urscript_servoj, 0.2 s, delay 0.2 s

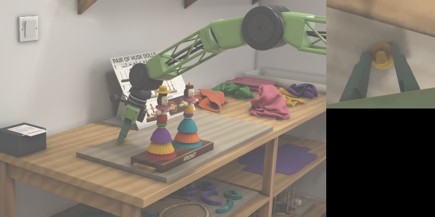R joints -2 81 40 14 42 -37, 1237 86 827, 30 17 -94, 50 -87 0, 36. Torso joints 816. Camera 95 1469 1389, 56 -80 -24, -81 -58 3
servoj([-0.0394, 1.4212, 0.6935, 0.2457, 0.7311, -0.6398])
rq_move(168)
set_torso([0.816])

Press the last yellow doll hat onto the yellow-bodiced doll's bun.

servoj([-0.0412, 1.4241, 0.6893, 0.2323, 0.7329, -0.6298])
rq_move(217)
